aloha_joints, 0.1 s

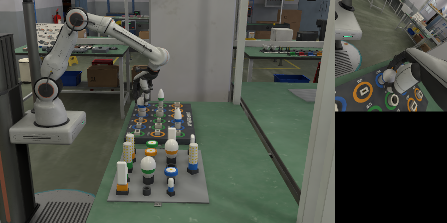R joints -8 20 100 3 96 -158, 491 174 104, 0 0 -100, -59 81 0, 50, tips 21 29 177, 34 99 178, 9 101 178, -14 57 94, -30 55 85. Torso joints 418. Base. Camera 678 -1632 662, -3 95 -32, 100 3 1
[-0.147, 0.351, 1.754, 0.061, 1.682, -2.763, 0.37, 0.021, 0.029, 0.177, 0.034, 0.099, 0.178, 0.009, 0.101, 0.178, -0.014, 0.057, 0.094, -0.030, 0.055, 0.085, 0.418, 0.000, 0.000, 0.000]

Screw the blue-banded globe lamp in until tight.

[-0.131, 0.317, 1.799, 0.126, 1.605, -2.674, 0.24, 0.023, 0.050, 0.173, 0.033, 0.092, 0.176, 0.009, 0.093, 0.175, -0.014, 0.057, 0.090, -0.029, 0.056, 0.081, 0.418, 0.000, 0.000, 0.000]
